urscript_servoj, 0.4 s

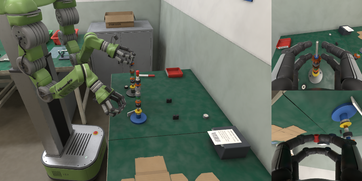R joints 17 -24 33 120 151 97 61, 502 -328 125, 71 -22 -67, 30 95 0, 7, tips 18 -12 130, 18 12 130, -18 5 129, -18 -5 130. L joints -42 -28 52 111 118 90 -90, 512 2 253, 92 -7 -38, -7 -100 0, 23, tips 18 19 147, 18 -19 146, -18 -19 147, -18 19 147. Torso joints 640. Base. Camera 650 -981 678, -10 83 -55, 99 11 -2
servoj([0.2981, -0.4182, 0.5693, 2.0932, 2.6283, 1.6889, 1.0624]) # right
rq_move(241) # right
set_thumb([0.018, -0.012, 0.130]) # right
set_index([0.018, 0.012, 0.130]) # right
set_middle([-0.018, 0.005, 0.129]) # right
set_ring([-0.018, -0.005, 0.130]) # right
servoj([-0.7314, -0.4804, 0.9037, 1.9298, 2.0537, 1.5629, -1.5657]) # left
rq_move(209) # left
set_thumb([0.018, 0.019, 0.147]) # left
set_index([0.018, -0.019, 0.146]) # left
set_middle([-0.018, -0.019, 0.147]) # left
set_ring([-0.018, 0.019, 0.147]) # left
set_torso([0.640])
set_base([0.000, 0.000, 0.0000])

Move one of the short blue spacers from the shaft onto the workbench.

rq_move(255) # right
set_thumb([0.018, 0.004, 0.119]) # right
set_index([0.017, -0.013, 0.110]) # right
set_middle([-0.018, -0.019, 0.110]) # right
set_ring([-0.018, 0.019, 0.111]) # right
servoj([-0.7221, -0.4728, 0.8971, 1.9235, 2.0667, 1.5486, -1.5618]) # left
rq_move(211) # left
set_thumb([0.018, 0.018, 0.147]) # left
set_index([0.018, -0.018, 0.146]) # left
set_middle([-0.018, -0.018, 0.147]) # left
set_ring([-0.018, 0.018, 0.147]) # left
